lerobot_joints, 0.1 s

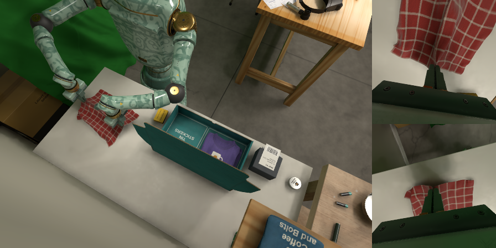R joints 96 31 -100 90 113 -93 -1, 531 -149 838, 0 -1 -100, -100 1 0, 2. L joints 82 24 -80 82 108 -110 -1, 551 115 839, 0 1 -100, -100 7 0, 2. Torso joints 265. Base. Camera 792 599 1864, -36 -17 -92, -46 89 2
{"right_j1.pos": 95.6, "right_j2.pos": 30.6, "right_j3.pos": -100.4, "right_j4.pos": 90.1, "right_j5.pos": 113.1, "right_j6.pos": -92.9, "right_j7.pos": -1.1, "right_grip.pos": 2, "left_j1.pos": 82.3, "left_j2.pos": 23.6, "left_j3.pos": -79.8, "left_j4.pos": 82.4, "left_j5.pos": 108.2, "left_j6.pos": -110.1, "left_j7.pos": -1.2, "left_grip.pos": 2, "t1.pos": 265.5, "forward.pos": 0.0, "left.pos": 0.0, "turn_left.pos": 0.0}

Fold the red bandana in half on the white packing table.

{"right_j1.pos": 98.9, "right_j2.pos": 31.5, "right_j3.pos": -100.1, "right_j4.pos": 92.4, "right_j5.pos": 116.8, "right_j6.pos": -95.6, "right_j7.pos": 0.9, "right_grip.pos": 2, "left_j1.pos": 85.7, "left_j2.pos": 24.6, "left_j3.pos": -80.2, "left_j4.pos": 85.0, "left_j5.pos": 113.6, "left_j6.pos": -113.0, "left_j7.pos": 3.0, "left_grip.pos": 2, "t1.pos": 265.6, "forward.pos": 0.0, "left.pos": 0.0, "turn_left.pos": 0.0}
